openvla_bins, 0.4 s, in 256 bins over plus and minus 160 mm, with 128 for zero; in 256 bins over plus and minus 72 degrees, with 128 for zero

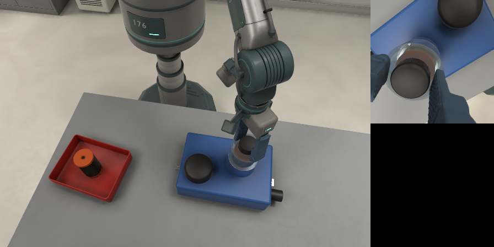R 142 33 669, 3 53 85, -47 -74 48, 53. Base. Camera 790, -3 -52 -85

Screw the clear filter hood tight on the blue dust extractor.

121 140 121 126 86 59 149 128 128 128
